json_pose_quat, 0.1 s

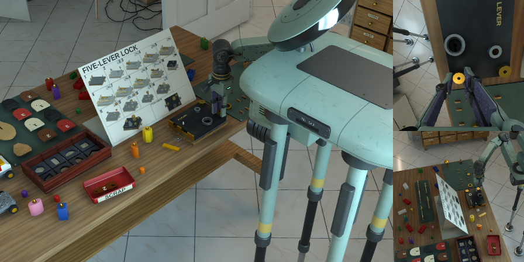R 517 -88 865, 0 0 -100, 99 -14 0, 23. Base. Camera -488 1015 1960, 56 -54 -63, -70 -71 0
{"arm": {"position": [0.517, -0.088, 0.865], "rotation": [0.000, -0.756, -0.654, 0.002], "gripper": 0.023}, "base": [0.000, 0.000, 0.000]}

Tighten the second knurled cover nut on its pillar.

{"arm": {"position": [0.518, -0.087, 0.865], "rotation": [0.001, -0.898, -0.441, 0.000], "gripper": 0.014}}
